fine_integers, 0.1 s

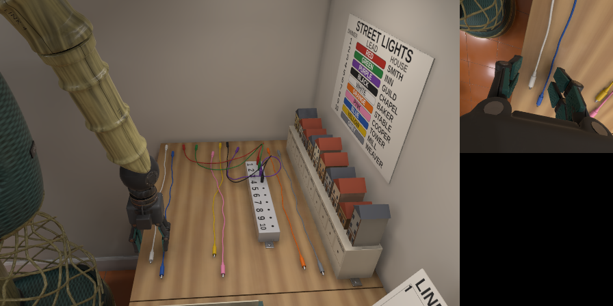R 483 -311 39, 0 1 -100, 97 -24 0, 60. Base. Camera 484 -939 718, 27 79 -55, 95 -32 1
48345,-31078,3861,-24697,-19256,-109,5951,0,0,0

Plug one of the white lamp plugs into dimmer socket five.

48356,-31112,3833,-24694,-19253,-111,1950,7,3,3
